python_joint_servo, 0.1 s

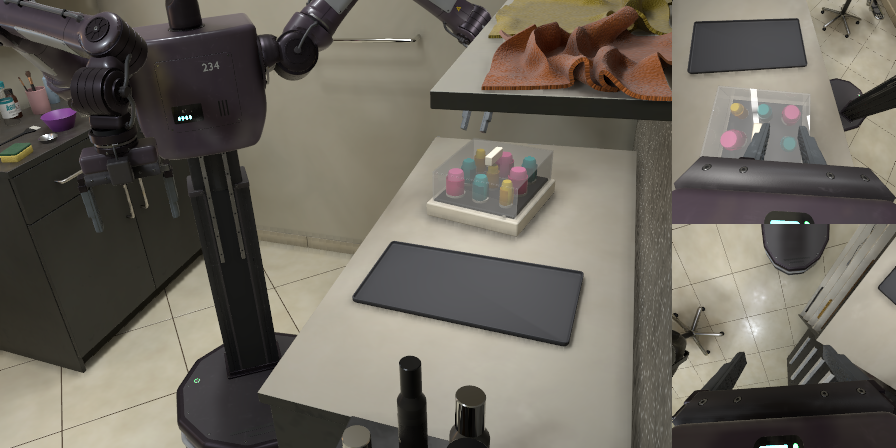R joints 135 17 -129 82 -75 45 146, 539 -134 328, 0 0 -100, 0 100 0, 110. L joints 24 135 -93 89 3 71 -134, 154 637 211, 37 -43 -82, -76 -65 -1, 40. Torso joints 768. Base. Camera 1476 4 780, -85 17 -49, 24 97 -9
right.servo_j([2.365, 0.299, -2.244, 1.436, -1.313, 0.791, 2.549])
right.gripper.move(0.110)
left.servo_j([0.425, 2.348, -1.618, 1.553, 0.046, 1.238, -2.347])
left.gripper.move(0.040)
torso.move(0.768)
base.move(0.000, 0.000, 0.000)

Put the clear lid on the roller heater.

right.servo_j([2.362, 0.293, -2.244, 1.430, -1.313, 0.793, 2.549])
left.servo_j([0.424, 2.413, -1.655, 1.644, 0.056, 1.214, -2.372])
